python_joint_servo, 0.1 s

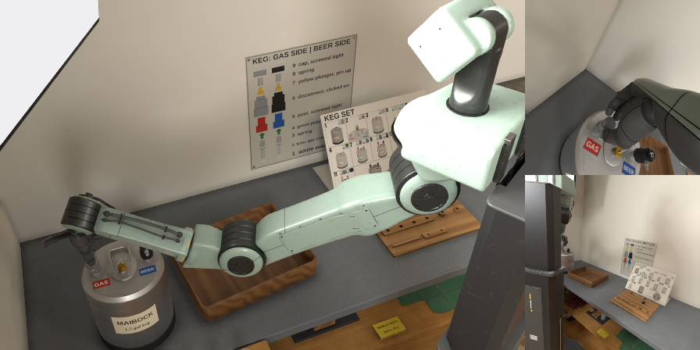R joints -38 55 58 -34 -95 58, 735 384 1082, 0 0 -100, 89 -47 0, 28, tips 18 30 149, 31 77 150, 8 77 150, -13 50 68. Torso joints 699. Base. Camera -234 819 2115, 51 -58 -64, -76 -64 -3
arm.servo_j([-0.669, 0.963, 1.011, -0.588, -1.659, 1.004])
arm.gripper.move(0.028)
arm.move_thumb(0.018, 0.030, 0.149)
arm.move_index(0.031, 0.077, 0.150)
arm.move_middle(0.008, 0.077, 0.150)
arm.move_ring(-0.013, 0.050, 0.068)
torso.move(0.699)
base.move(0.000, 0.000, 0.000)

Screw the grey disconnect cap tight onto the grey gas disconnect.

arm.servo_j([-0.631, 0.886, 1.170, -0.457, -1.589, 0.707])
arm.gripper.move(0.032)
arm.move_thumb(0.019, 0.030, 0.149)
arm.move_index(0.031, 0.081, 0.150)
arm.move_middle(0.008, 0.080, 0.150)
arm.move_ring(-0.013, 0.049, 0.071)
